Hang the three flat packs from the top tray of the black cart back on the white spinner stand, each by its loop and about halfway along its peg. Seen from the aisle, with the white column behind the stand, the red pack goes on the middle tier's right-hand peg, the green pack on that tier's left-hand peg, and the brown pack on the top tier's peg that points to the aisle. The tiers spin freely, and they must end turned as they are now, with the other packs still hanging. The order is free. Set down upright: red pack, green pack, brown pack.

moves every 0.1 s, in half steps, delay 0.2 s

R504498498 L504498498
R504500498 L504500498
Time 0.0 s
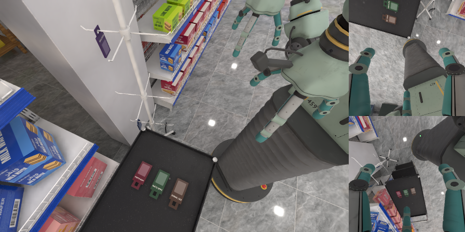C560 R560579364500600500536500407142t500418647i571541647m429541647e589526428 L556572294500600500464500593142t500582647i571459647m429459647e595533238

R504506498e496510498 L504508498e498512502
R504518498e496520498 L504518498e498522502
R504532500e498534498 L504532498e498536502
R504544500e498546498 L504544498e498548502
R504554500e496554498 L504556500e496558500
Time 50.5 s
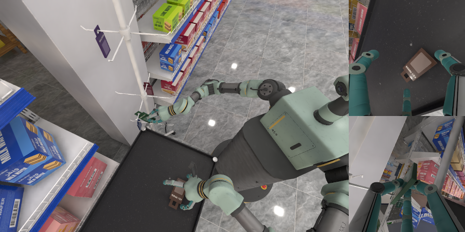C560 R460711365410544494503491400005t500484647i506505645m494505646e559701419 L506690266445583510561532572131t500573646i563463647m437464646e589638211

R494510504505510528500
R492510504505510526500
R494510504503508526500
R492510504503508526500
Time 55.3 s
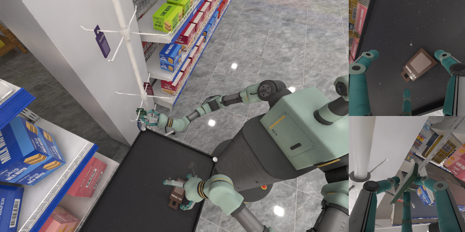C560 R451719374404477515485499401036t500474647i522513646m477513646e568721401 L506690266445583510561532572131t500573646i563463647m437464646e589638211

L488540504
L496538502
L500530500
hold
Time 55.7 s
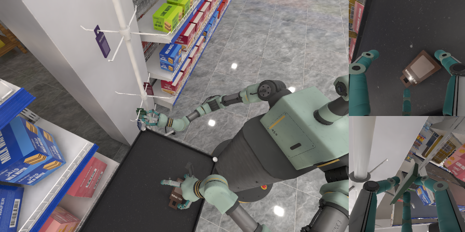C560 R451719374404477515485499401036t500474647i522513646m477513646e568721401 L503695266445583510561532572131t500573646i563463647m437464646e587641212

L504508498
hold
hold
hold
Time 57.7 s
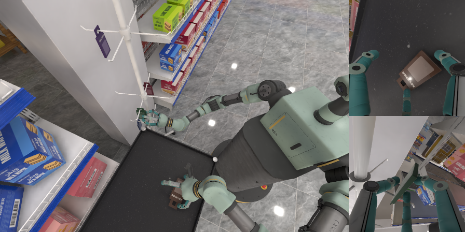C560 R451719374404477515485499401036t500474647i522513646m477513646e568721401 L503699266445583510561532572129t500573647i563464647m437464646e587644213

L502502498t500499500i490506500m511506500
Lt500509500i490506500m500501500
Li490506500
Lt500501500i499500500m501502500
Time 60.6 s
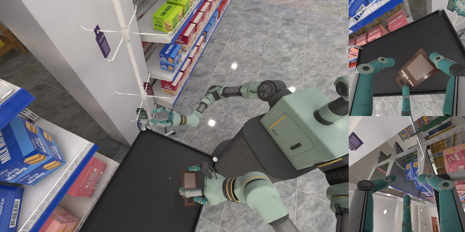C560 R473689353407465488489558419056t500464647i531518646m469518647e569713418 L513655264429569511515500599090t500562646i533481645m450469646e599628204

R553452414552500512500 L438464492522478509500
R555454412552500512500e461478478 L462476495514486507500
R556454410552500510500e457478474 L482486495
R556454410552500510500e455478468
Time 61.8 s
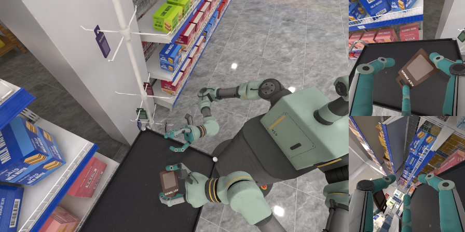C560 R498668311413472460474596491056t500464647i531518646m469518647e549703400 L497646262422562508496482598090t500562646i533481645m450469646e592628210

R558456410552500510500
R556454410552500510500
R556454410552500512500
R551454412550500510500
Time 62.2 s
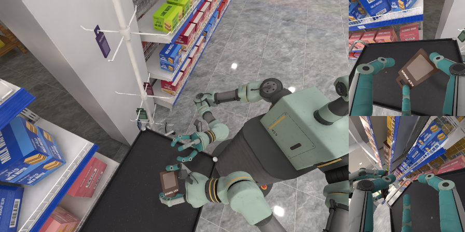C560 R506662297414480453469593517056t500464647i531518646m469518647e542699385 L497646261422562508496482598090t500562646i533481645m450469646e592628210

R543458414546500510500e470452391
R519466429536500507500e477454417
R494476446e480456451
R485486467
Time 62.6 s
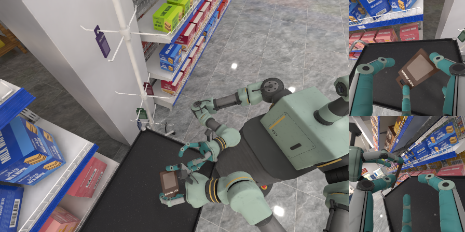C560 R513655283415488449464584541056t500464647i531518646m469518647e537693367 L497646261422562508496482598090t500562646i533481645m450469646e592628210

hold
hold
hold
hold
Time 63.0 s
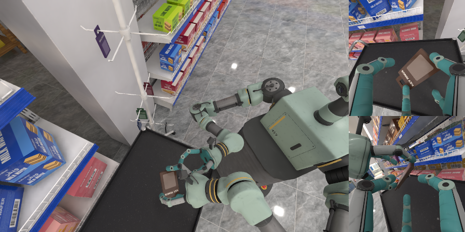C560 R512654277415490449463580546056t500464647i531518646m469518646e536690364 L497646261422562509496482598090t500562646i533481645m450469646e592628210

hold
hold
L502498502
L502496504
R502498502
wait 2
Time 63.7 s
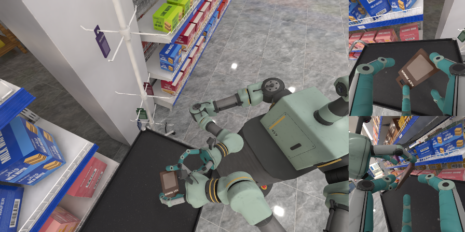C560 R512653277415490449463581546056t500464647i531518646m469518647e535689364 L497646261422562509496482598090t500562646i533481645m450469646e592628210

R484494493502500498500t500504500i497498500m503498500 L502498502
R467490485504500494500t500505500i496498500m504498500
R451486478t500505500i496498500m504498500
R447488472504500496500t500505500i496498500m504498500
R449490472t500505500i496498500m504498500
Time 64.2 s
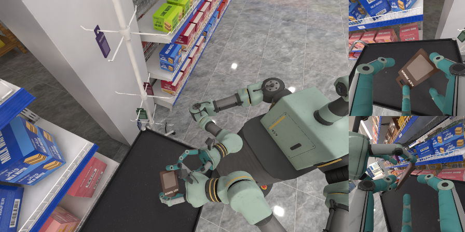C560 R509653275415492448464580547050t500468647i528517646m472517646e534687364 L497646262422562509496482598090t500562646i533481645m450469646e592628211

R455494474t500505500i496498500m504498500
R471494483t500505500i496498500m504497500
Rt500505500i496498500m504497500
Rt500505500i496497500m504497500
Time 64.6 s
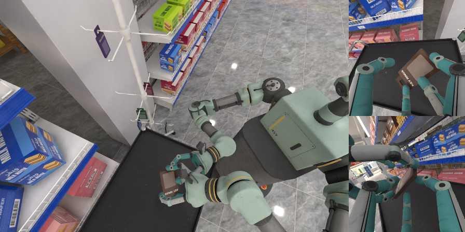C560 R501652271414494449465580548040t500473647i525515646m475515646e533683363 L497646262422562509496482598090t500562646i533481645m450469646e592628211

R500496500t500505500i496497500m504498500
Rt500505500i496497500m504498500
Rt500505500i496498500m504498500
Rt500505500i496498500m504498500
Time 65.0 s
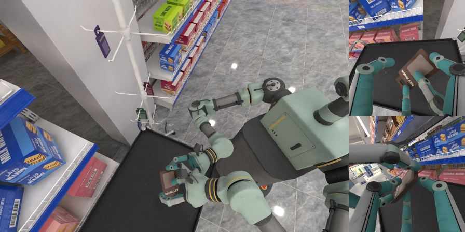C560 R499652270415494448465580548028t500480647i520511646m480511647e532682363 L497646262422562509496482598090t500562646i533481645m450469646e592628211

Rt500505500i496498500m504498500
Rt500503500i496498500m504498500
Rt500500499i496497500m504497500
Rt500499499i496497500m500499500 Lm512515499
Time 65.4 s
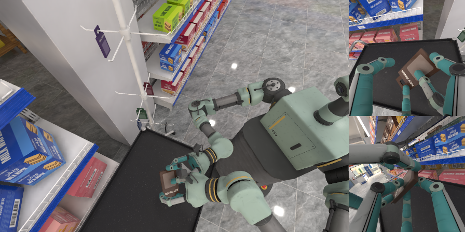C560 R499652270415494448465580548019t500485647i516509647m484509647e532682363 L497646262422562509496482598091t500562646i533481645m450469646e592628210

Ri495497500
Ri495497500
Ri495496499
Ri494495499
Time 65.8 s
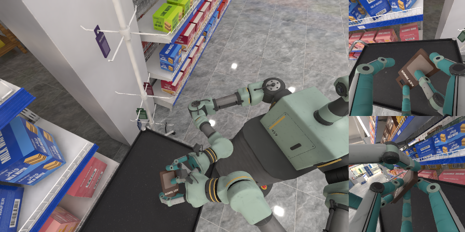C560 R499652270415494448465580548015t500483647i511508648m486508647e532682363 L497646262422562509496482598091t500562646i533481645m450469646e592628210

Ri498497499m501500500
Rt500505498i494495496m506497497
Rt500509496i489492492m511494494
Rt500512494i486490490m513492492
Ri489490492m509493495
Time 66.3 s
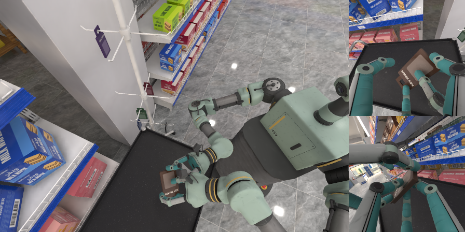C560 R499652270415494448465580548013t500484647i508506648m487508646e532682363 L497646262422562509496482598091t500562646i533481645m450469646e592628210

Ri492490494m506494497
Rt500511495m505494497
hold
hold
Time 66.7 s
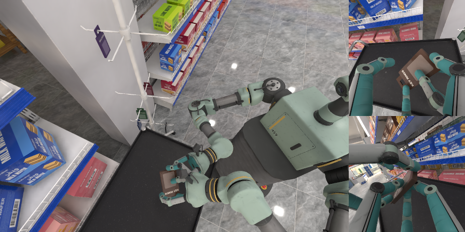C560 R499652270415494448465580548006t500485646i505506645m492506644e532682363 L497646262422562509496482598091t500562646i533481645m450469646e592628210

Ri493489493m505493496 Lt500494501m506507500
Lt500501500m500500499
Lt500502500i501499500m499499500
Ri494488494m504493497 Lt500503500i503498500m497499500
Lt500504499i504498500m496498500
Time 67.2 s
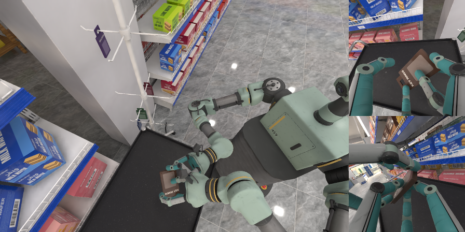C560 R499652270415494448465580548006t500485646i505505645m492506644e532682363 L497646262422562509496482598092t500563646i533481645m449468646e592628210

Rt500511495i490492493m508495495 Lt500506500i511494501m492497501
Lt500511500i525486501m484493500
Lt500505500i523487501m488496500
Lt500500501m495498500
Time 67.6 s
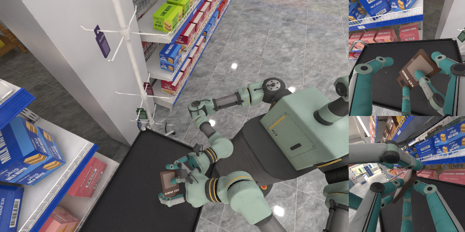C560 R499652270415494448465580548006t500484646i505505645m492506644e532682363 L497646262422562509496482598106t500569646i540477646m443465647e592628210

Lt500497500m502502500
Lt500498500m504503500
Lt500499500i501499500m504503500
hold
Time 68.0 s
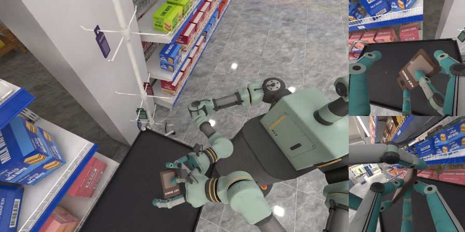C560 R499652270415494448465580548006t500485646i505506645m492506644e532682363 L497646262422562509496482598128t500572647i560466647m435462647e592628211

L504496500
L504494498
L504492498
hold
L504492498
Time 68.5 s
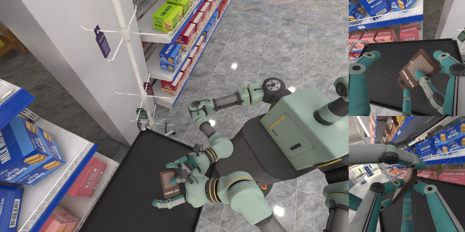C560 R499652270415494448465580548006t500485646i505506645m492506644e532682363 L497646262422562509496482598125t500571647i561465647m439465647e592628210

hold
hold
hold
hold
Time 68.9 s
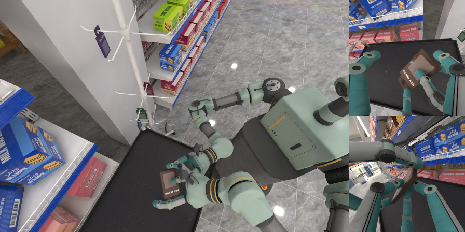C560 R499652270415494448465580548006t500485646i505506645m492506644e532682363 L497645261422562509496482598125t500571647i561465647m439465647e592628210

L514488501
L526478499
L544464496
R504496504 L554456492
R505490516494502506500 L561452484
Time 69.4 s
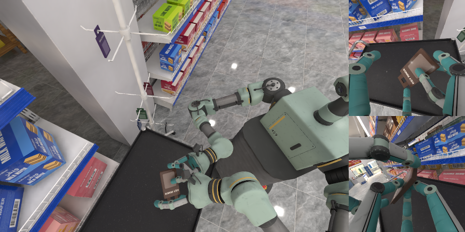C560 R499652270415494448465580548006t500485646i505506645m492506644e532682363 L500643261422562509496482598125t500571647i561465647m439465647e594626209

R505484532490506512500 L559454476498502502500
R506476556483510521500 L549464470496504502500
R507468576477514529500 L535476469496506504500
R508462590473516533500 L521486479
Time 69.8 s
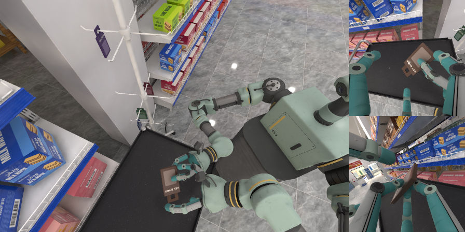C560 R499650274414487451462580546006t500485646i505506645m492506644e533683366 L509636257421561509497483598125t500571647i561465647m439465647e601622204

R508458598471518537500 L510494488
R508458602469518537500
R510456604468518539500 L502498500
R510456604468518539500
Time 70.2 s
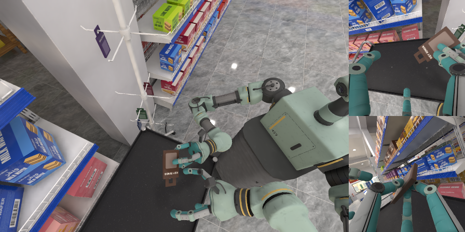C560 R500644287414468460453579539006t500485646i505506645m492506644e534687372 L511635255421561509499484599125t500571647i561465647m439465647e603622202

R510454606468520539500
R510454608468522539500
R510452610467522537500
R510452612467522537500e512504547
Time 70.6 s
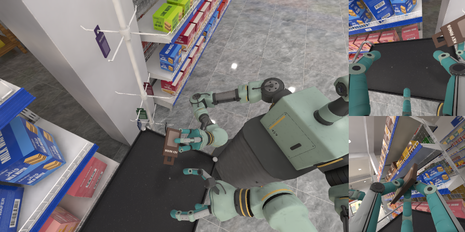C560 R501637304420445476441574531006t500485646i505506645m492506644e536690382 L511635255421561510499484599125t500571647i561465647m439465647e604623202

R510450614467522535500e510500544
R511450617469524535500e510498542
R511450617469524535500e511500538 L502498500
R511448619467524535500e509498534
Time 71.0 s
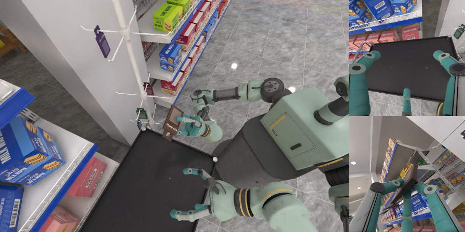C560 R502630322430429497430567526006t500485646i505506645m492506644e538691390 L511635255421561510499484599125t500571647i561465647m439465647e604623202

R511448619467524535500e509498530
R509448618467524535500e507494528
R509448618467524535500e505492524
R509448618467526533500e503492522
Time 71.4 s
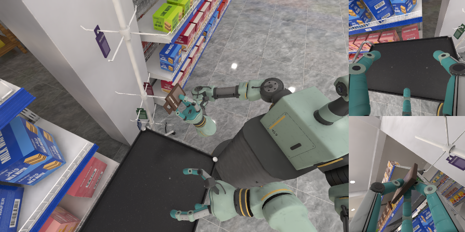C560 R504621343447418521421557524006t500485646i505506645m492506644e540691398 L511635255421561509499484599125t500571647i561465647m439465647e604623202

R511448619467526533500e501490516
R511448617467524533500e499488514
R512450615469522533500e498486512
R510456610471522531500e498486512
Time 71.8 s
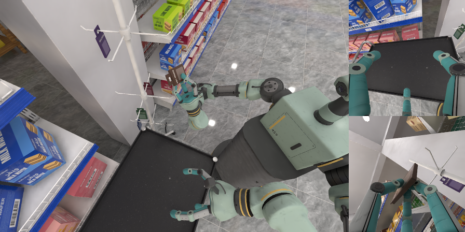C560 R505614360464415539416548526006t500485646i505506645m492506644e541689401 L511635255421561509499484599125t500571647i561465647m439465647e604623202

R510464606473520529500
R508470602475518525500
R508476596477516523500
R508480592479516521500
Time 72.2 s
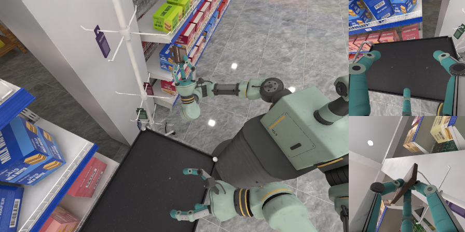C560 R507607380485419557412537529006t500485646i505506645m492506644e541687404 L511635255421561509499484599125t500571647i561465647m439465647e604623202

R509482588479514519500
R509484580481514517500
R507488568483510515500
R506492544490508510500
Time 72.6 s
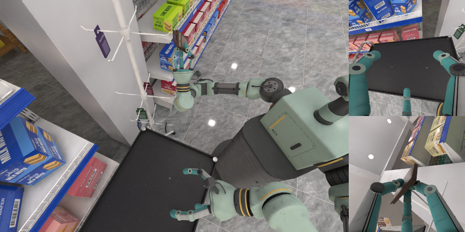C560 R508605393497424565410531532006t500485646i505506645m492506644e541686405 L511635255421561509499484599125t500571647i561465647m439465647e604623202

R505494524
R504496508498502502500
R504496502
hold
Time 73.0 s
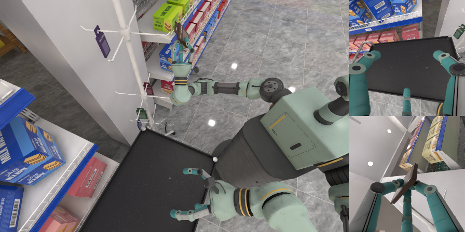C560 R509604400504428570410528534006t500485646i505506645m492506644e541686406 L511635255421561509499484599125t500571647i561465647m439465647e604623202

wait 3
R504496498 L504496498
R504496496
hold
L504498498
hold
R504496500
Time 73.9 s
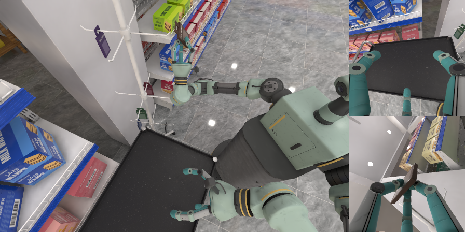C560 R509604400504429570410528534006t500485646i505506645m492506644e541685406 L511634255421561509499484599125t500571647i561465647m439465647e604622202

hold
R502496500
R492498504500498500500
R482502509502496500500
R474508511
R472514509502496500500
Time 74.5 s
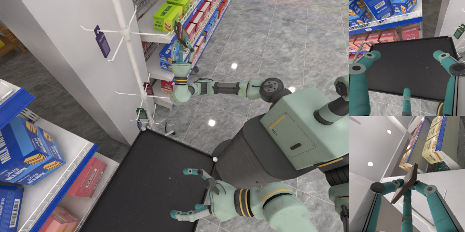C560 R508604400504429570410528534006t500485646i505506645m492506644e541685406 L511635254421561509499484599125t500571647i561465647m439465647e604623202

R474516507e500504496
R476520503
R478520501
R478520501
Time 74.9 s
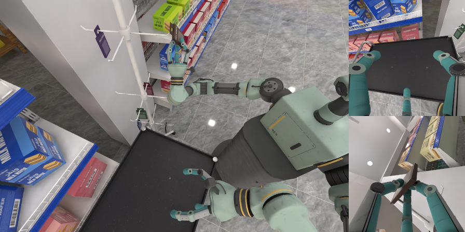C560 R503607402503428569410528532006t500485646i505506645m492506644e541686406 L511635254421561509499484599125t500571647i561465647m439465647e604623202

R476518501498500502500
R472516499496500504500
R466512497492500508500
R462506493485500513500
